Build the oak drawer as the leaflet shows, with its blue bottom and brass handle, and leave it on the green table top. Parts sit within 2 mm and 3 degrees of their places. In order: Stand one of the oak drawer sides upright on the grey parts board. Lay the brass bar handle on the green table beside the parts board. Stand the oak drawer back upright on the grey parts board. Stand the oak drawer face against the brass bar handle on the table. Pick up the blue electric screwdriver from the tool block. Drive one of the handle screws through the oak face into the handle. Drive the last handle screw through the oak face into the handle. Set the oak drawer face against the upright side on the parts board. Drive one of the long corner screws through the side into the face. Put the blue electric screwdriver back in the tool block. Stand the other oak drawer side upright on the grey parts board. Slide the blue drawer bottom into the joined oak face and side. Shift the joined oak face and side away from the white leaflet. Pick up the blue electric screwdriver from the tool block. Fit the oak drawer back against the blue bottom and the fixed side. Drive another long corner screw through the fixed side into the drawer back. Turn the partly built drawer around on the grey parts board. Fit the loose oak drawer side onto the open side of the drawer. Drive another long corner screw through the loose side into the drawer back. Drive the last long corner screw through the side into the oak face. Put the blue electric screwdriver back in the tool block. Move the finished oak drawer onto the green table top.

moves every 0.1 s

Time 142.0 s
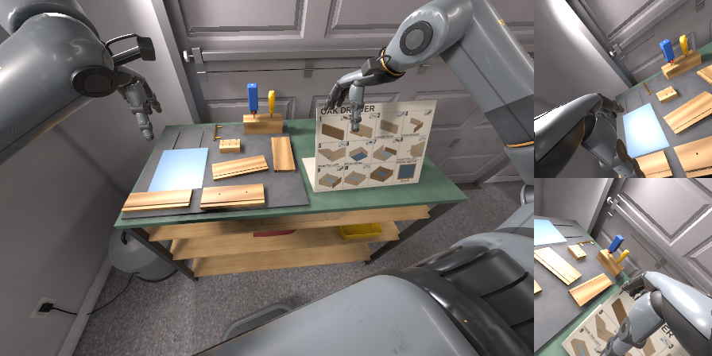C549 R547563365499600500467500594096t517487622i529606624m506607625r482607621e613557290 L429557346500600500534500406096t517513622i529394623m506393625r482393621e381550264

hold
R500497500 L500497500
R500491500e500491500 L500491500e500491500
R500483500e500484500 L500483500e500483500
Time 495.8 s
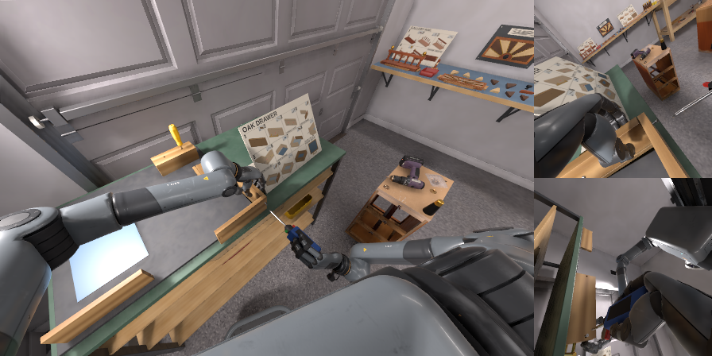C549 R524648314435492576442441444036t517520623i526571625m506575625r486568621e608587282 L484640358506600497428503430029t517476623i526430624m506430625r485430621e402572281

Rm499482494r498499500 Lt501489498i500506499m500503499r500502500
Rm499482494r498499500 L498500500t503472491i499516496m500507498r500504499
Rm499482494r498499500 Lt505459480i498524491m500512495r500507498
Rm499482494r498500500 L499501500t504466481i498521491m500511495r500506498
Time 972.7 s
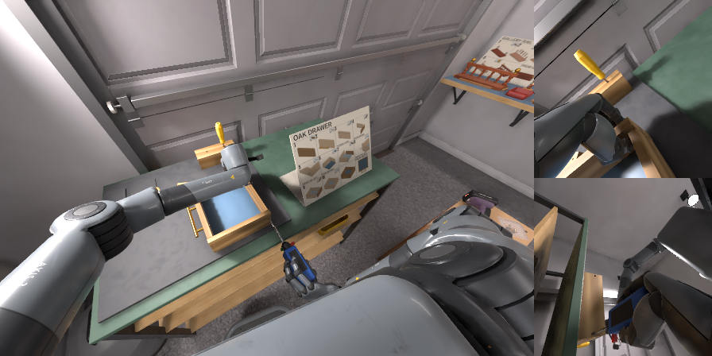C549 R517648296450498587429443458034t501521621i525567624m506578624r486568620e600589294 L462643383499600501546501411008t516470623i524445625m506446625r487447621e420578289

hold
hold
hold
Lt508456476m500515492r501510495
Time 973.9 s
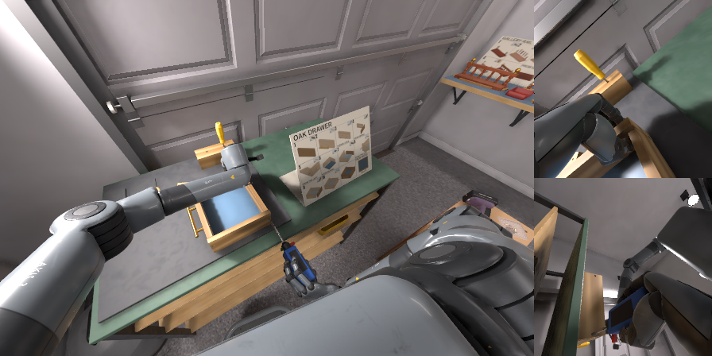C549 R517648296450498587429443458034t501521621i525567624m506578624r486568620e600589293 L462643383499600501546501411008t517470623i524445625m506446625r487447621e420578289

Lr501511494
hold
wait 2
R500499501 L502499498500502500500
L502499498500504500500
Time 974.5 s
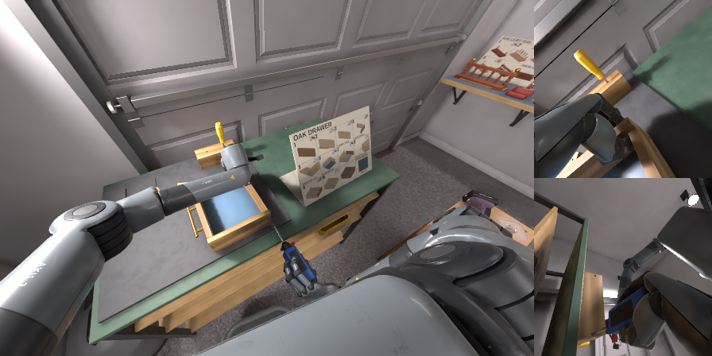C549 R517648296450498587429443458034t501521621i525567624m506578624r486568620e600589293 L462643383499600501545501411008t517470623i524445625m506446625r487447621e419578288

hold
L502499498
R499499501
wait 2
R498499503
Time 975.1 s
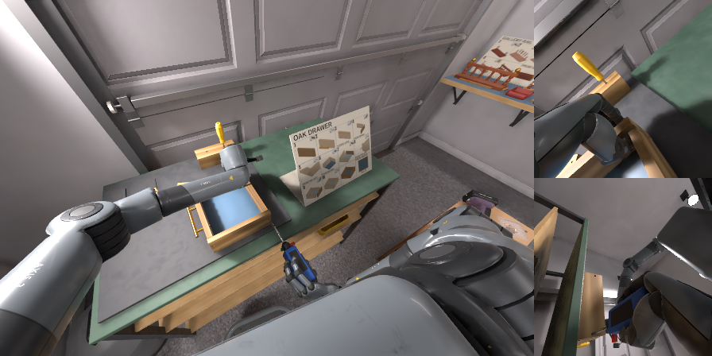C549 R517648296450498587429443458034t501521621i525567624m506578624r486568620e600589293 L462643382499600501543501410008t517470623i524445625m506446625r487447621e419578288

R496499506
R496499507
R496499507
R496498507
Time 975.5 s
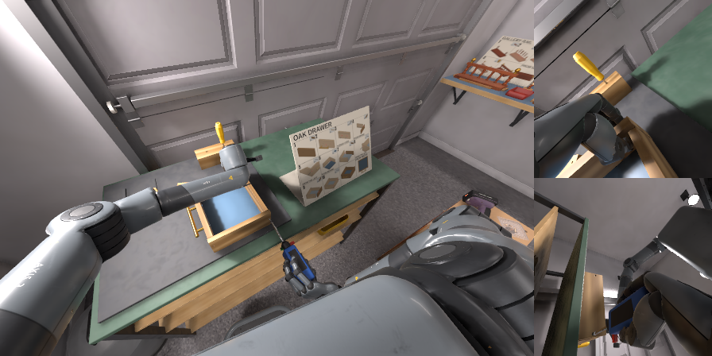C549 R517648296450498587429443458034t500521621i525567623m506577624r486568620e600589294 L461643383499600501543501410008t517469623i524445625m506446625r487447621e419578288

R496498508
R496499508
R496499508
Lt506458477i498529484
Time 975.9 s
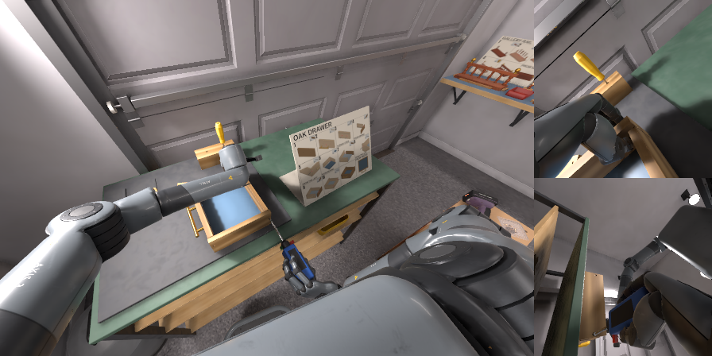C549 R516648297451497587429443458034t500521621i525566623m506577624r485568620e600589294 L461643383499600501543502410008t517469623i524444625m506445625r487447621e419578288

R495498508
hold
R496498507t518545483r500495499
hold
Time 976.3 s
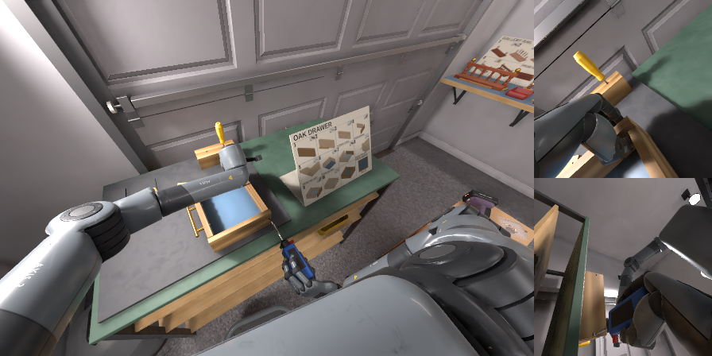C549 R516648297451497587429443458034t500521621i525566623m506577624r485568620e600589294 L461643383499600501543502410008t517469623i524444625m506445625r487447621e419578288

hold
R496498507499499501500 L507499494
R496498508 L508499492
R495498508t520547481i498478492m500485497r500494499 Lt506457476m500517491r501507497
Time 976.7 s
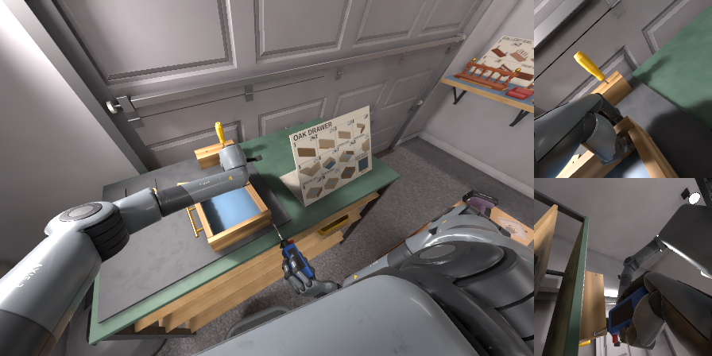C549 R516648297451498587429443459034t500521621i525566623m506577624r485568620e600589294 L461643382499600502544502410008t517468622i524443625m506444626r487446621e418578288

hold
hold
R496499508
hold
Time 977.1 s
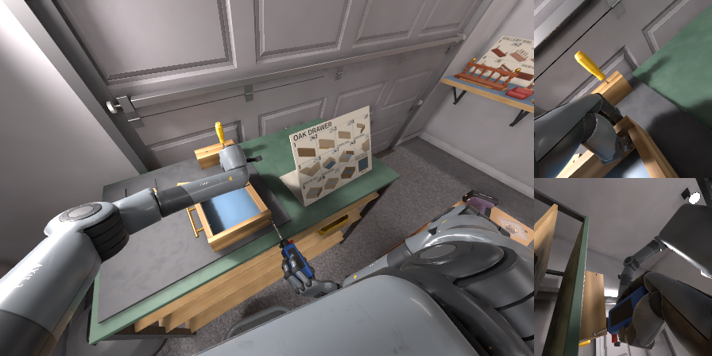C549 R516648298451498587429443459035t502521621i525567624m506577624r486568620e600589294 L461643382498600502544502410008t517467622i524442626m506444626r487445622e418578288

R495498509
hold
R495498509
R495498509
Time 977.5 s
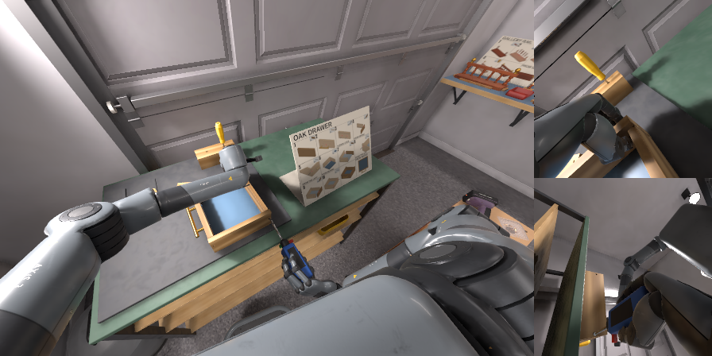C549 R516648298451498587429443459035t502521621i525567624m506578624r486568620e600589294 L461643382498600502544502410008t517467622i524442626m506444626r487445622e418578288

R495498510
hold
R494498510 L509500494
hold
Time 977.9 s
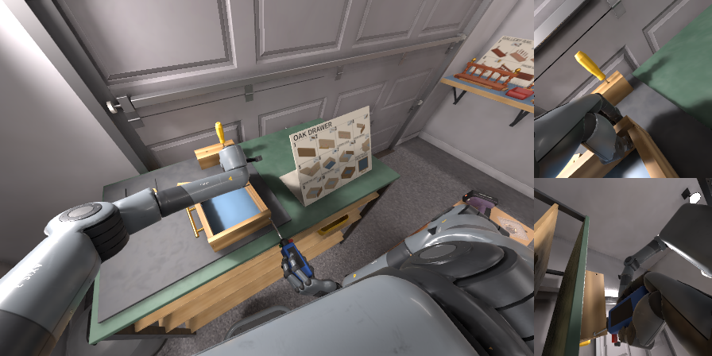C549 R515648298451498587429443459035t502521621i525567624m506577624r486568620e600589294 L461643382498600502544502410008t517467622i524442626m506443626r487445622e418578288

hold
hold
hold
R495498510
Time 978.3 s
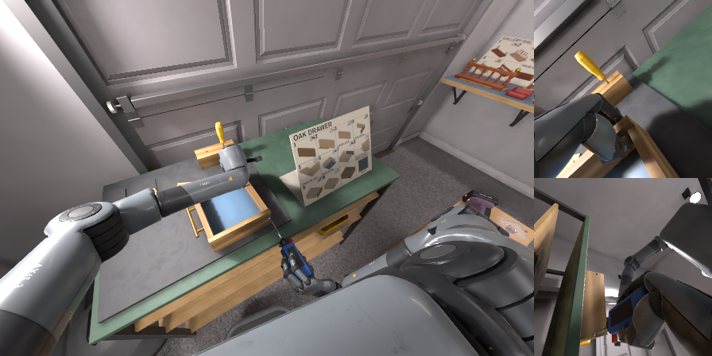C549 R515648299451498587429443459035t502521621i525567624m506577624r486568620e600589294 L461643382498600502544502410008t517467622i524442626m506443626r487445622e418578288

hold
hold
R494498510
hold
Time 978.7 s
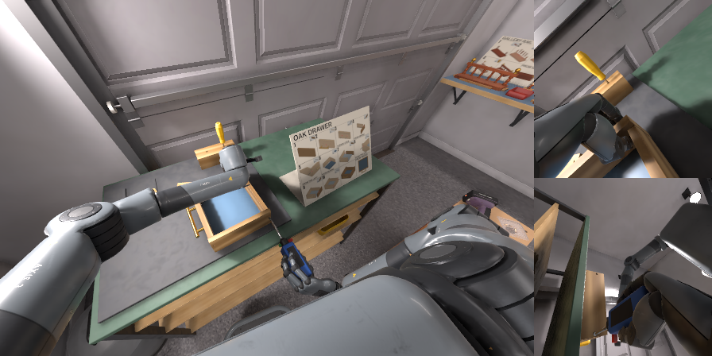C549 R515648299451498587429443459035t502521621i525567624m506578624r486568620e600589294 L461643382498600502544502410008t517467622i524442626m506443626r487445622e418578288

hold
hold
R494498510
hold
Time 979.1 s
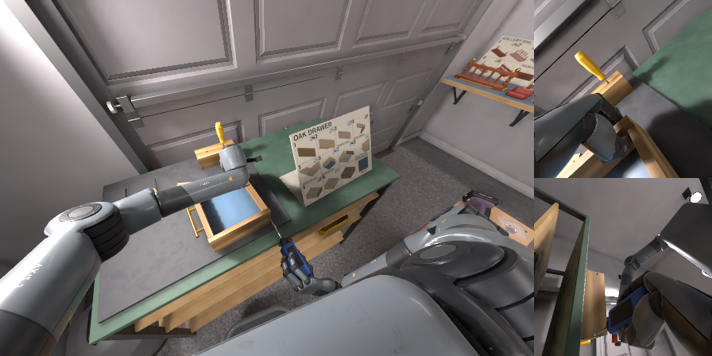C549 R515648299451498587429443459035t502521621i525567624m506578624r486568620e600589294 L461643382498600502544502410008t517467622i524442626m506443626r487445622e418578288

hold
hold
hold
hold
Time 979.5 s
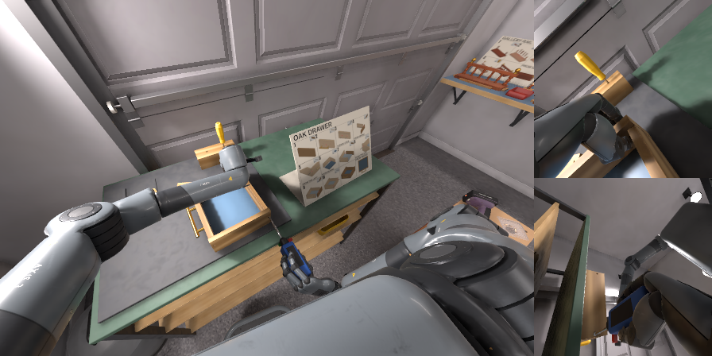C549 R515648299451497587429443459035t502521621i525567624m506578624r486568620e599589294 L461643382498600502544502410008t517467622i524442626m506443626r487445622e418578288

R494498510
hold
hold
hold
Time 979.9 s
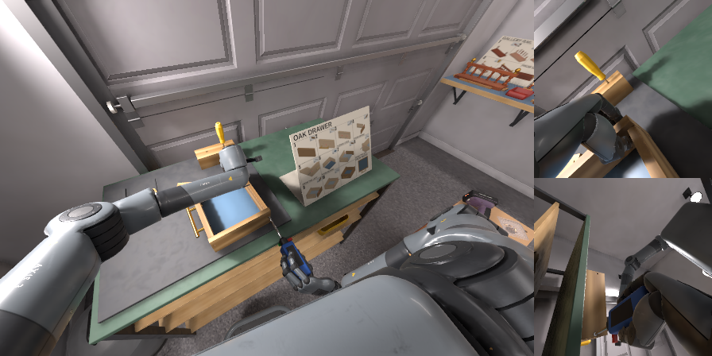C549 R515648300451497587429443459035t502521621i525567624m506578624r486568620e599589294 L461643382498600502544502410008t517467622i524442626m506443626r487445622e418578288

hold
R494498510
hold
hold
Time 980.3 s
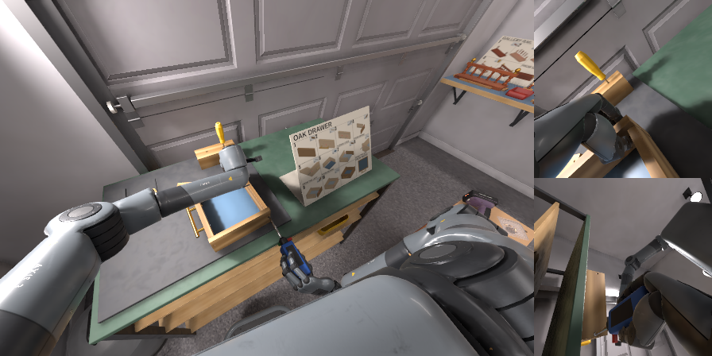C549 R515648300451497587429443459035t502521621i525567624m506577624r486568620e599590294 L461643382498600502544502410008t517467622i524442626m506443626r487445622e418578288

hold
hold
hold
hold
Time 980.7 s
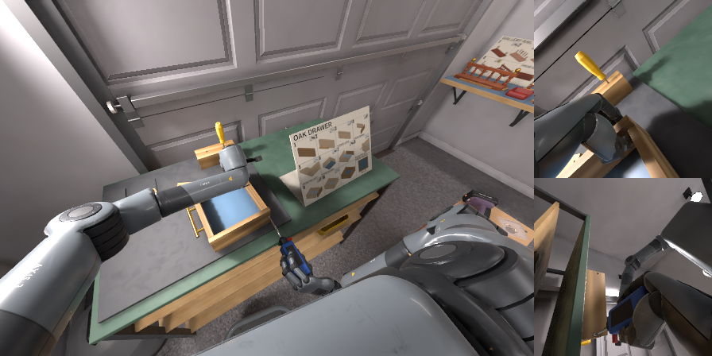C549 R515648300451497587429443459034t501521621i525567624m506578624r486568621e599590294 L461643382498600502544502410008t517467622i524442626m506443626r487445622e418578288

R494497510
hold
hold
R495498510
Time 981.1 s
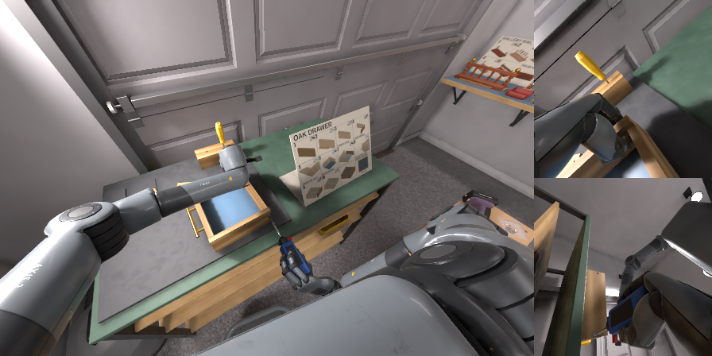C549 R514648300451498587429443459034t501521621i525567624m506577624r486568621e599589295 L460643382498600502544502410008t517467622i524442626m506443626r487445622e418578288

hold
R494498510
hold
hold
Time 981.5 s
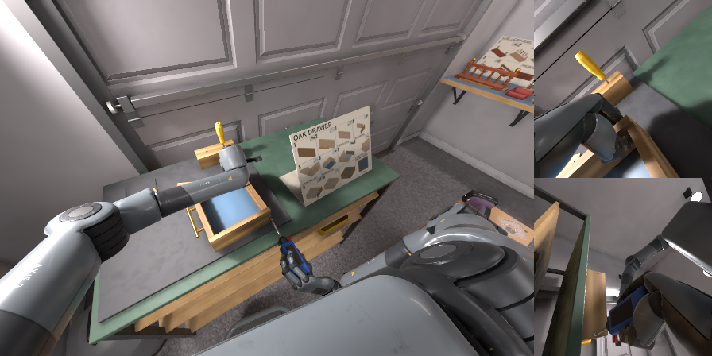C549 R514648300451497587429443459034t501521621i525567624m506577624r486568621e599589295 L460643382498600502544502410008t517466622i525441626m506443626r487445622e418578288

hold
hold
hold
hold
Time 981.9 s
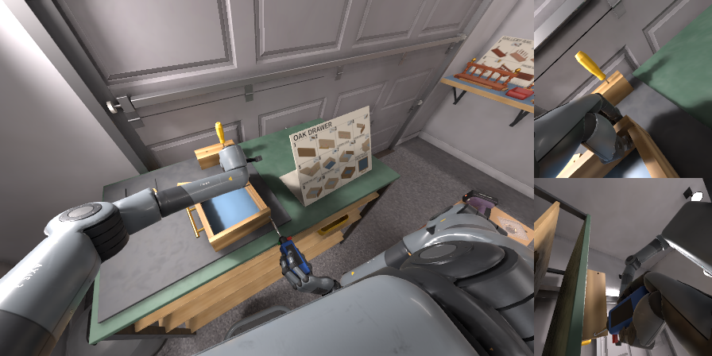C549 R514648300451497587429443459034t501521621i525567624m506577624r486568621e599589295 L460643382498600502544502410008t517466622i525441626m506443626r487445622e418578288

hold
R495498510
hold
R494497510
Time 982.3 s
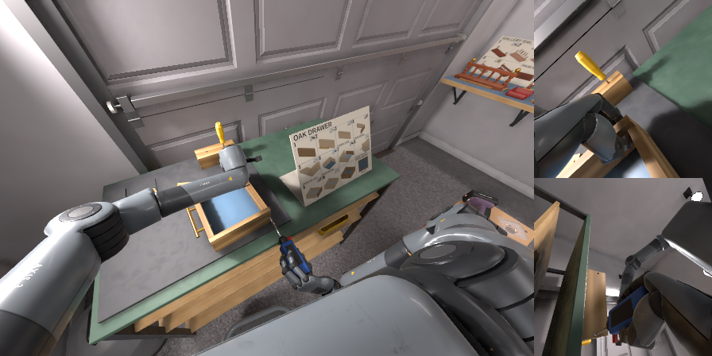C549 R514648301451497587429443459034t501521621i525567624m506578624r486568621e599589295 L460643382498600502544502410008t517466622i525441626m506443626r487445622e418578288

hold
hold
hold
hold
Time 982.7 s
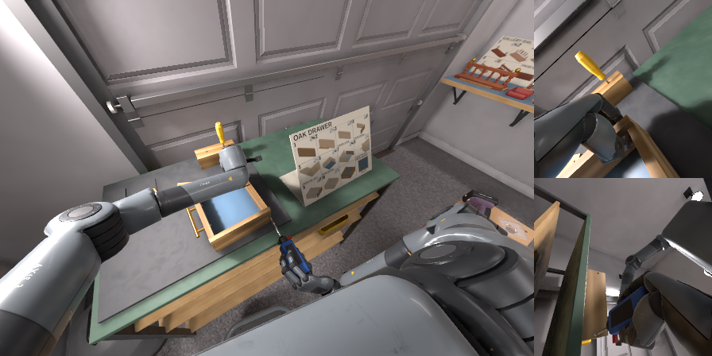C549 R514648301451498587429443459034t501521621i525566624m506577624r486568621e599589295 L460643382498600502544502410008t517466622i525441626m506443626r487445622e418578288

hold
hold
hold
hold
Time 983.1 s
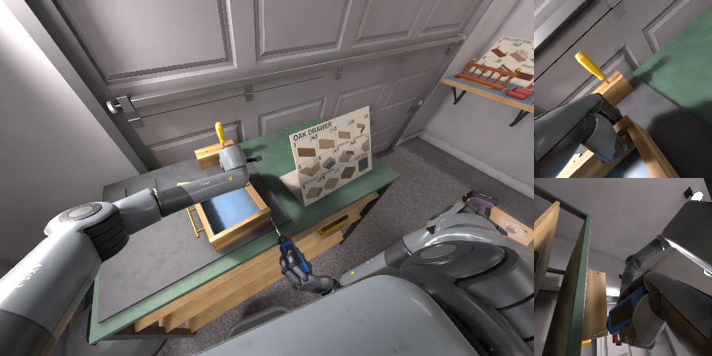C549 R514648301451498587429443459034t501521621i525566624m506577624r486568621e599589295 L460643382498600502544502410008t517466622i525441626m506443626r487445622e418578288

R494498510
hold
hold
hold
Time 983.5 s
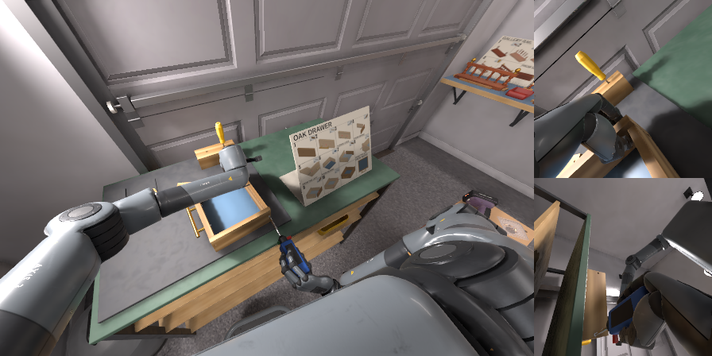C549 R514648301451497587429443459034t501521621i525566624m506577624r486568621e599589295 L460643382498600502544503410008t517466622i525441626m506443626r487445622e418578288

hold
hold
hold
hold
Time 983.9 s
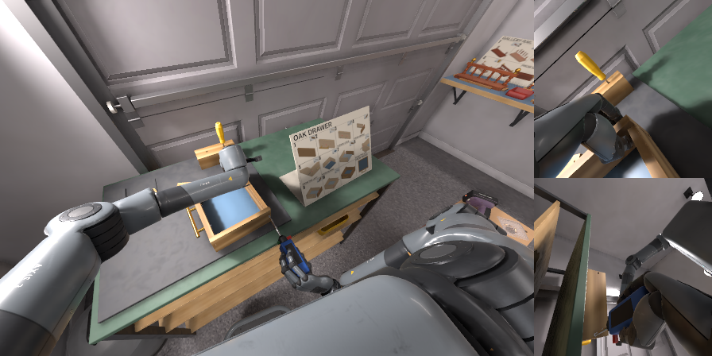C549 R514648301451497587429443459034t501521621i525566624m506577624r486568621e599589295 L460643382498600502544502410008t517466622i525441626m506443626r487445622e418578288

hold
hold
hold
hold
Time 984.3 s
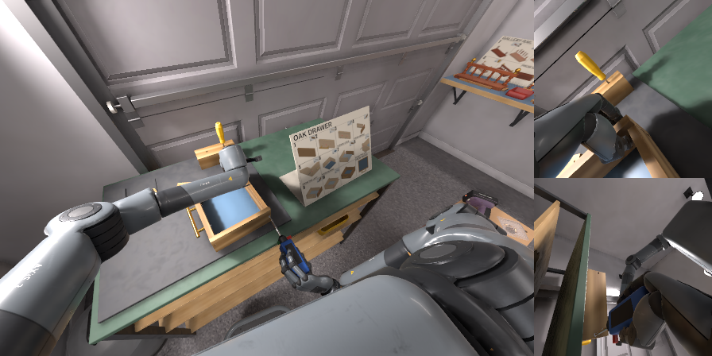C549 R514648301451497587429443459034t501521621i525566624m506577624r486568621e599589295 L460643382498600502544502410008t517466622i525441626m506443626r487445622e418578288

R494498510
hold
hold
hold
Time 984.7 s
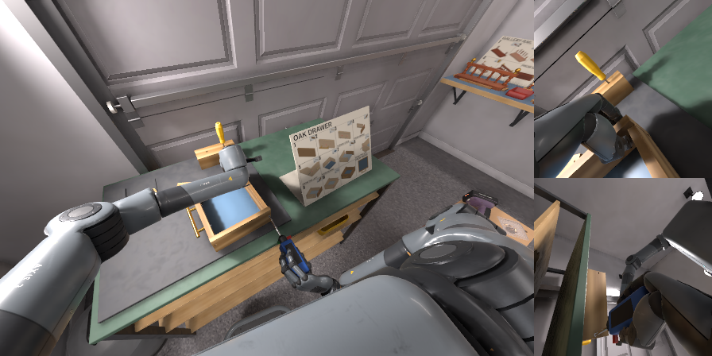C549 R514648301451497587429443459034t501521621i525566624m506577624r486568621e599589295 L460643382498600502544503410008t517466622i525441626m506443626r487445622e418578288

hold
R495497510498498502500
hold
hold
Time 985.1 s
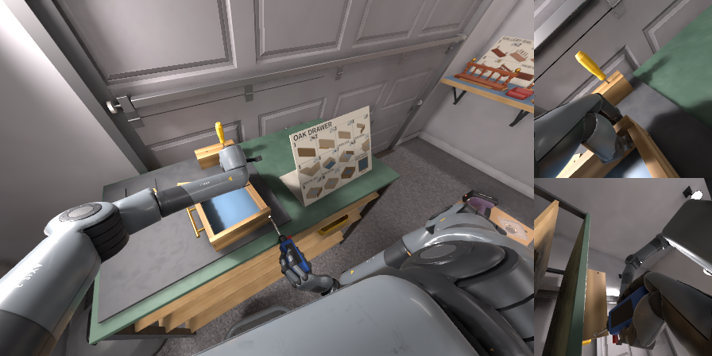C549 R514648301451498587429443459034t500521621i525566624m506577624r486568621e599589295 L460643382498600502544503410008t517466622i525441626m506443626r487445622e418578288

R494498509
hold
hold
hold
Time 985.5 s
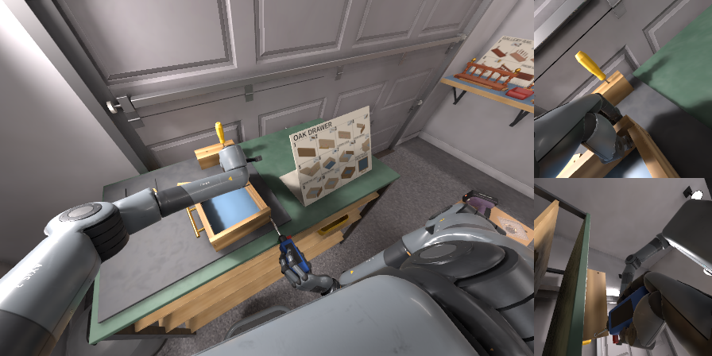C549 R514648301451498587429443459034t500521621i525566624m506577624r486568621e599590295 L460643382498600502544503410008t517466622i525441626m506443626r487445622e418578288

hold
hold
hold
hold
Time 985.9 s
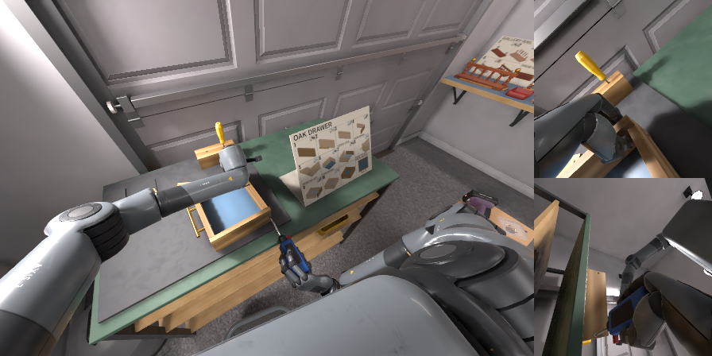C549 R514648301451497587429443459034t500521621i525566624m506577624r486568621e599590295 L460643382498600502544503410008t517466622i525441626m506443626r487445622e418578288

hold
R494498510
hold
hold
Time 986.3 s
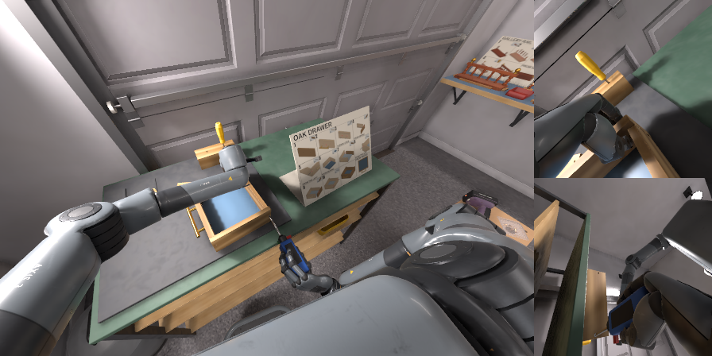C549 R514648301451497587429443459034t499521621i525565624m506577624r486568621e599590295 L460643382498600502544503410008t518466622i525441626m506443626r487445622e418578288

hold
hold
hold
hold
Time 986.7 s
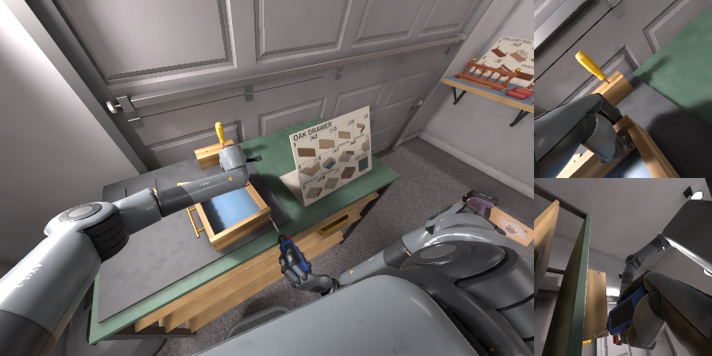C549 R514648302451497587429443459034t499521621i525565624m506577624r486568621e599590295 L460643382498600502544503410008t518466622i525441626m506443626r487445622e418578288

hold
hold
hold
hold
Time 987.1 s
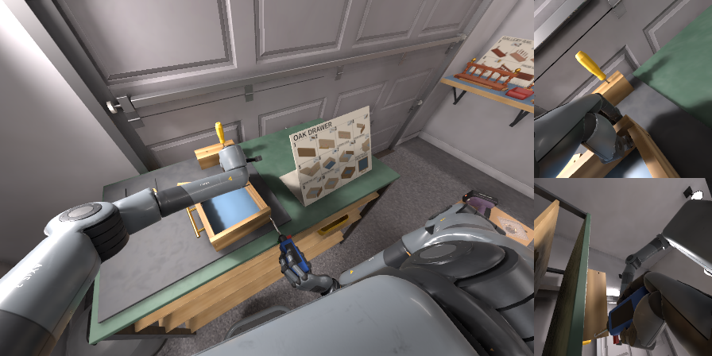C549 R514648302452497587429443459034t499521621i525565624m506577624r486568621e599590295 L460643382498600502544503410008t518466622i525441626m506443626r487445622e418578288

hold
hold
hold
hold
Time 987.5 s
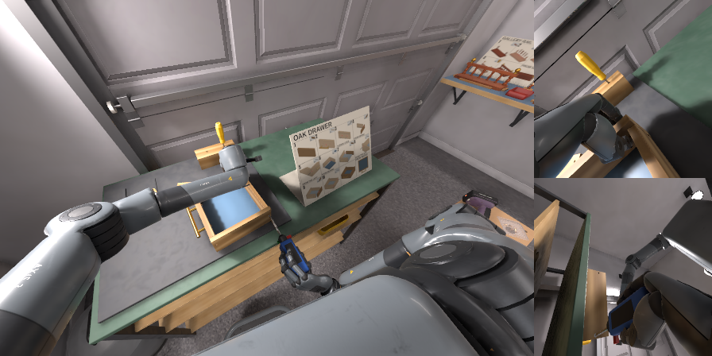C549 R514648302452497587429443459034t499521621i525565624m506577624r486568621e599590295 L460643382498600502544503410008t518466622i525441626m506443626r487445622e418578288

hold
R494497510
hold
hold
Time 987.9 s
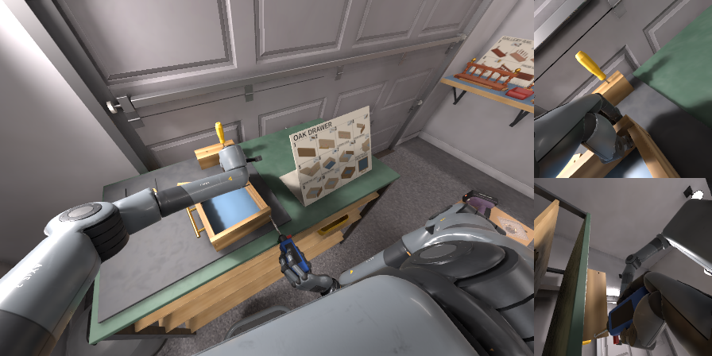C549 R514648302452497587429443459034t499521621i525565624m506577624r486568620e599589295 L460643382498600502544503410008t518466622i525441626m506443626r487445622e418578288

hold
hold
hold
R496498508
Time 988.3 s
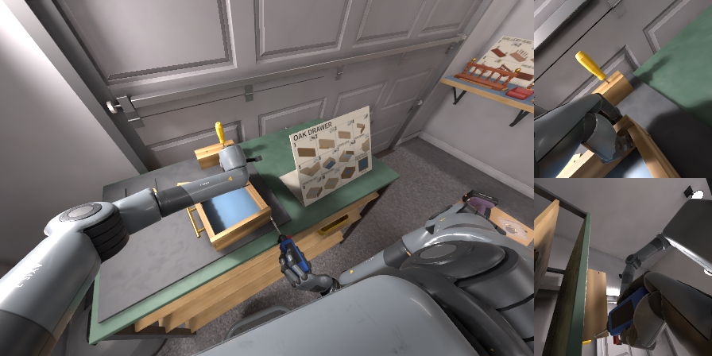C549 R514648302452498588429443459034t499520621i525565623m506577624r486568620e599589295 L460643382498600502544503410008t518466622i525441626m506443626r487445622e418578288

R497498505
R498498503
R498498502
R498498502
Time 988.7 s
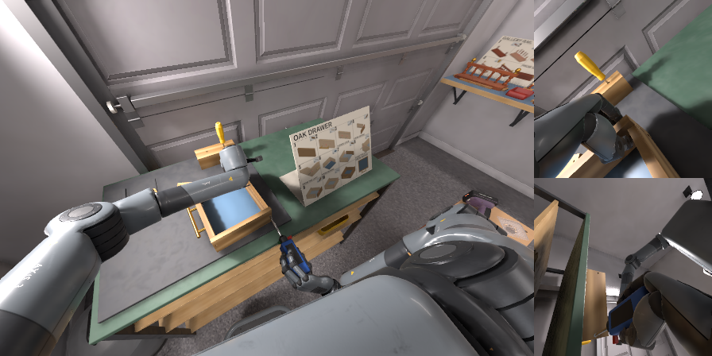C549 R514648301452498587429442459034t500520621i525565624m506577624r486568620e599589295 L461643382498600502544502410008t518466622i525441626m506443626r487445622e418578288

R498498502
R498498502r500496499
R498498502
R498499502
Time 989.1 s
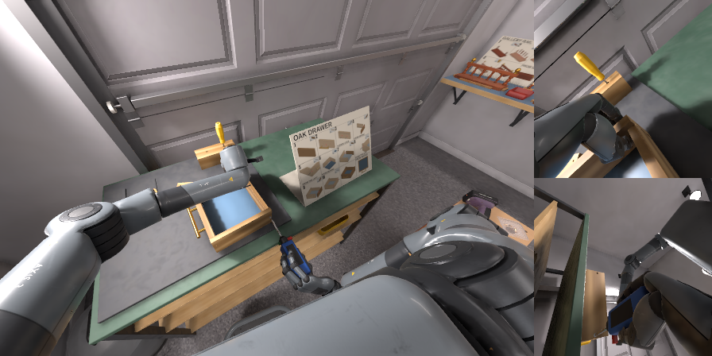C549 R515648300451498587430442459034t501520621i525566624m506577624r486567620e599589294 L462643382498600502543502410008t517466622i525441626m506443626r487445622e418578288

R498499502
hold
Rt518547481i498478491r500497499
hold
R498498502
R499498501t517547481r500495499
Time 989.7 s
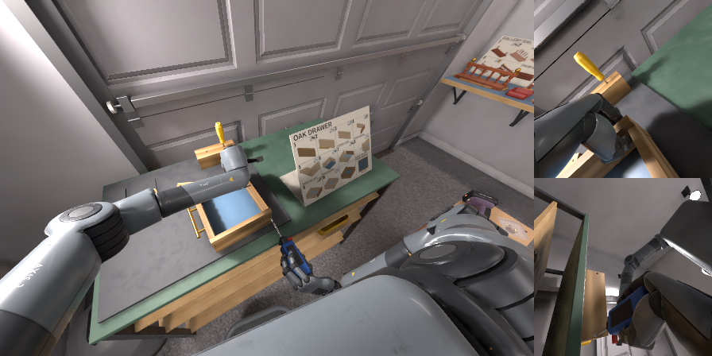C549 R515648300451498587430442459034t501520621i525566624m506577624r486567620e599589294 L462643382499600502543502410008t517466622i525441626m506443626r487445622e418578288

R501499497
R504499490
R507499485 L503500498
R509499483r500498500 L501499500499498500500i498529485m500516491
